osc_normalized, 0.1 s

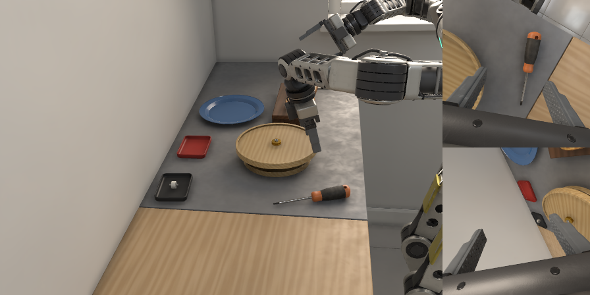R 452 -182 1119, 82 30 -49, -56 18 -81, 90. L 410 189 1025, -21 -7 -97, -30 95 -1, 80. Base. Camera 299 1350 1686, 25 -83 -50, -97 -25 -7

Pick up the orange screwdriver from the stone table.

[0.012, 0.075, -0.002, -0.126, -0.163, 0.131, -0.58, 0.001, 0.072, -0.140, 0.003, 0.029, 0.030, -0.45, 0.000, 0.000, 0.000]
